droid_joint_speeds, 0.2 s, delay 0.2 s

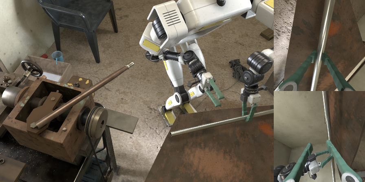R joints 6 -4 -41 139 39 -8 56, 494 -165 920, 99 -11 0, 0 0 -100, 52. L joints 130 -2 -97 88 -77 -18 -102, 623 -60 855, 39 -10 -91, 90 -18 40, 17. Torso joints 319. Camera 1008 -881 2025, -55 26 -80, 44 90 -1

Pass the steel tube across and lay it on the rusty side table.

[0.00, -0.01, 0.00, 0.01, 0.00, -0.01, -0.01, 0.58, 0.11, -0.06, -0.19, -0.06, 0.23, 0.07, -0.11, 1.00, -0.004]
